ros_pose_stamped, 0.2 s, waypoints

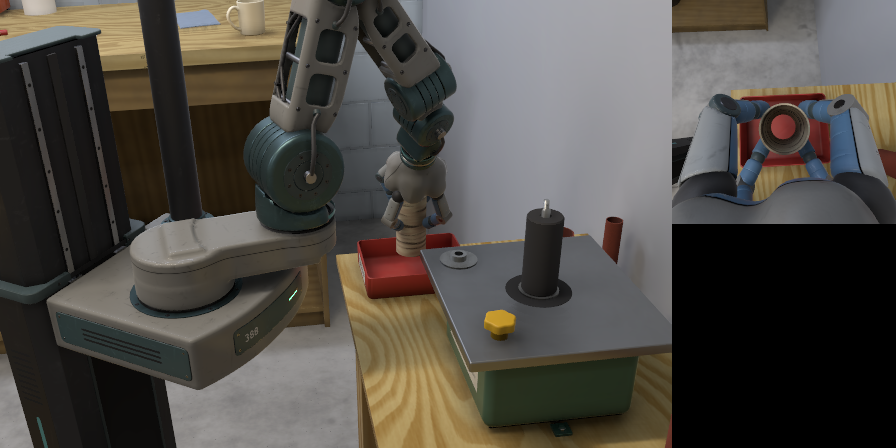R 227 436 137, -25 47 -85, 92 -16 -37, 55, tips 0 -38 157, 38 0 157, 0 37 157, -38 0 157. Base. Camera 675 -702 712, -42 79 -44, 89 45 -4
pose: {position: {x: 0.2274, y: 0.4355, z: 0.1370}, orientation: {x: -0.762, y: -0.585, z: -0.044, w: 0.274}}
gripper: {position: 0.0554}
thumb: {thumb_x: 0.0000, thumb_y: -0.0375, thumb_z: 0.1569}
index: {index_x: 0.0379, index_y: 0.0000, index_z: 0.1572}
middle: {middle_x: 0.0000, middle_y: 0.0369, middle_z: 0.1572}
ring: {ring_x: -0.0376, ring_y: 0.0000, ring_z: 0.1573}
base: {forward: 0.0000, left: 0.0000, turn_left: 0.000}

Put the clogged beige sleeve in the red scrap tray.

pose: {position: {x: 0.2272, y: 0.4343, z: 0.1096}, orientation: {x: -0.762, y: -0.585, z: -0.044, w: 0.274}}
gripper: {position: 0.0406}
thumb: {thumb_x: 0.0000, thumb_y: -0.0350, thumb_z: 0.1563}
index: {index_x: 0.0316, index_y: 0.0000, index_z: 0.1556}
middle: {middle_x: -0.0010, middle_y: 0.0299, middle_z: 0.1557}
ring: {ring_x: -0.0303, ring_y: 0.0000, ring_z: 0.1554}
base: {forward: 0.0002, left: 0.0000, turn_left: 0.000}
